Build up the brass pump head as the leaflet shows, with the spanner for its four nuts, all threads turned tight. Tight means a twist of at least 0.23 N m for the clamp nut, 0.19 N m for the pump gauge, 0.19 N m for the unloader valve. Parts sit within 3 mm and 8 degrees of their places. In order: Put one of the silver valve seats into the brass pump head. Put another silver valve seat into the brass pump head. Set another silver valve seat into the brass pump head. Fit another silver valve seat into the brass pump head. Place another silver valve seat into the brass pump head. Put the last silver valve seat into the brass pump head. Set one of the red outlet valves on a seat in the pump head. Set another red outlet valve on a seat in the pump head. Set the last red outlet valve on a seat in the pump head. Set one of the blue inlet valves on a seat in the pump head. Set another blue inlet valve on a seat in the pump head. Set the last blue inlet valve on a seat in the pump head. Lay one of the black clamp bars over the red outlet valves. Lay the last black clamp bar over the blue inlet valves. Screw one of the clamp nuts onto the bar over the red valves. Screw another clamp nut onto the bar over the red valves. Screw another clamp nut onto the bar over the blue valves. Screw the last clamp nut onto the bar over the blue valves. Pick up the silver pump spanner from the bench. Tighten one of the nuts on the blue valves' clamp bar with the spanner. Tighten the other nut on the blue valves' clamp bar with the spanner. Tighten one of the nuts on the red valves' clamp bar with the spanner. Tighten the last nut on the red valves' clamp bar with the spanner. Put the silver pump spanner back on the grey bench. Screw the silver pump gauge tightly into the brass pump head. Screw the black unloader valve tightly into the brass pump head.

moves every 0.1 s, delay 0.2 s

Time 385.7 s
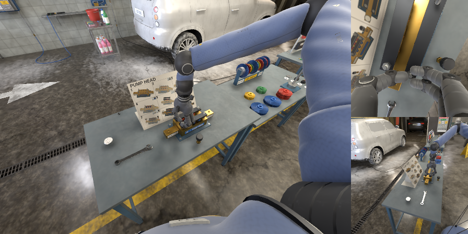C547 R510648380499600500567501425003t500486658i515510660m485511661e609520373 E485546

R499499498500548499500
R499499498500549499500e502506501
R499499498500550500500
R499499498500550500500e505508500
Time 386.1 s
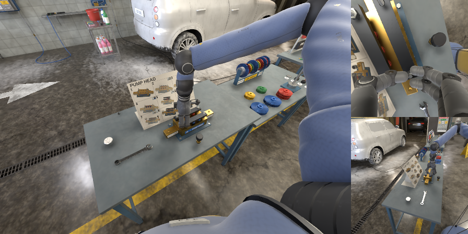C547 R510648380500600500503500400003t500486659i515510660m485511661e609519373 E485546

R499499498500550500500
R498499498500550500500e504506500
R498499498500550500500
R498499498500550500500
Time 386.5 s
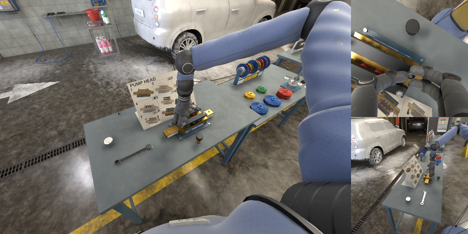C547 R511648380500600500436500423003t500486659i515510660m485511661e610522373 E485546

R498499498500551500500e505508500
R498499498500551500500
R498499498500550500500
R498499498500550500500e504507500
